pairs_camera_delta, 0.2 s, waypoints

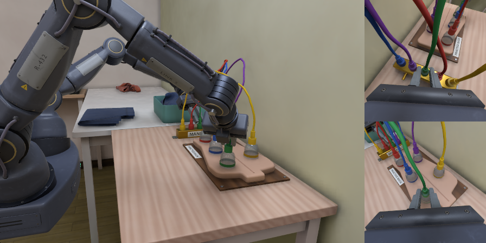R 133 56 736, 23 50 83, 94 10 -32, 20. L 72 -8 1110, 40 84 -36, -82 15 -55, 21. Base. Camera 363, 1 -96 -27

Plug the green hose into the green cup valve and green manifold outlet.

R: position x=-4 y=-5 z=-11 rotation rx=-0.4 ry=-0.2 rz=+0.1 | L: position x=-6 y=-9 z=+7 rotation rx=+0.5 ry=-0.1 rz=+0.4 | base forward=+0 left=+0 turn_left=+0.0
